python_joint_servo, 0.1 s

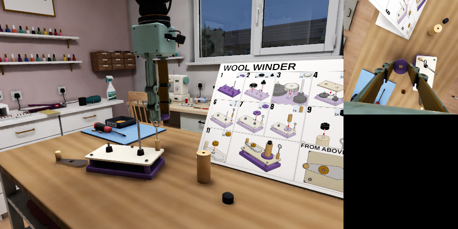R joints -5 36 109 0 34 88, 760 68 135, 2 0 -100, -99 -13 -2, 56. Torso joints 160. Base. Camera 208 -296 270, 84 49 -22, 50 -87 -4
arm.servo_j([-0.093, 0.637, 1.900, 0.003, 0.587, 1.534])
arm.gripper.move(0.056)
torso.move(0.160)
base.move(0.000, 0.000, 0.000)

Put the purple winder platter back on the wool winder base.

arm.servo_j([-0.089, 0.554, 1.988, 0.007, 0.602, 1.501])
arm.gripper.move(0.046)
